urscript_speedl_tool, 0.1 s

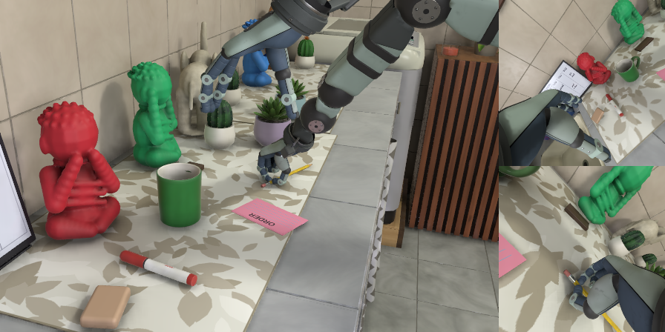R 62 468 987, 0 100 1, -72 -1 70, 0, tips 15 29 90, 16 44 91, 5 37 55, -8 34 50. L 8 175 585, 0 100 0, 95 0 -30, 81, tips 13 10 103, 18 -89 104, 3 -89 105, -11 -90 102. Camera 1343, 1 40 92, 100 -3 0

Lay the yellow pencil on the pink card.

speedl(in_tool([0.007, -0.004, -0.078, 0.00, 0.00, -0.17]), a=5) # right
rq_move(255) # right
set_thumb([0.000, 0.000, 0.000]) # right
set_index([0.000, 0.000, 0.000]) # right
set_middle([0.000, 0.000, 0.000]) # right
set_ring([0.000, 0.000, 0.000]) # right
speedl(in_tool([0.000, 0.000, 0.000, 0.00, 0.00, 0.00]), a=5) # left
rq_move(0) # left
set_thumb([0.000, 0.000, 0.000]) # left
set_index([0.000, 0.000, 0.000]) # left
set_middle([0.000, 0.000, 0.000]) # left
set_ring([0.000, 0.000, 0.000]) # left
